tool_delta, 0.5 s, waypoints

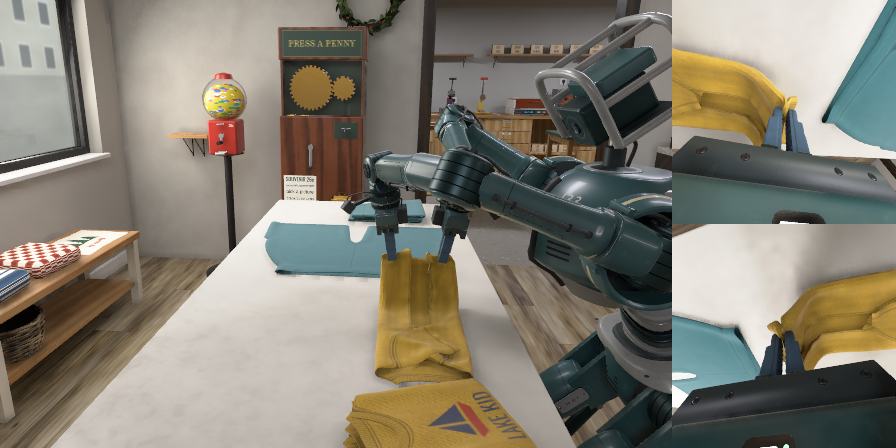R 245 380 1080, -15 98 15, -9 14 -99, 6. L 130 379 1092, 16 98 11, 10 -13 99, 7. Base. Camera 1296, 0 27 96, 100 0 0

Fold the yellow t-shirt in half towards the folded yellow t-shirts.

R495551469511500499501 L495448468489499502499 B500500500
